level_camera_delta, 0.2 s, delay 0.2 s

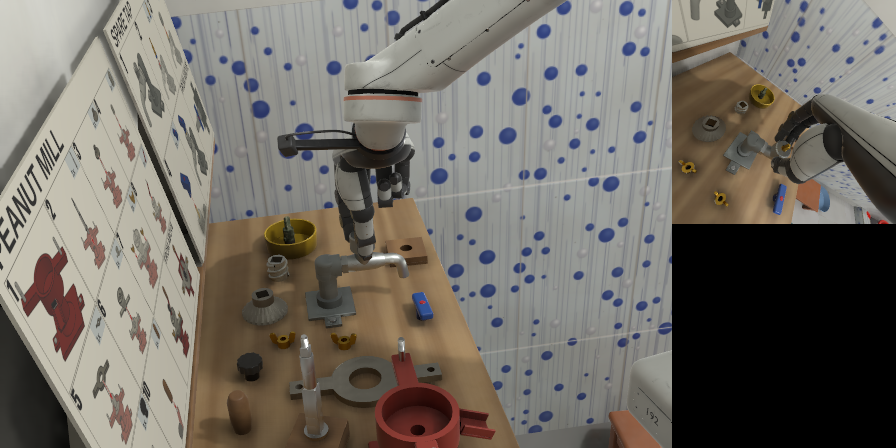R -12 558 951, -1 100 -1, -11 1 99, 28, tips 20 41 177, 34 90 178, 9 91 178, -14 57 87, -30 57 79. Base. Camera 668, -4 49 87, 100 9 0

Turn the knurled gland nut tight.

R500500501500586498485t505511498i499496499m500495499r499502494l500502495 B500500500
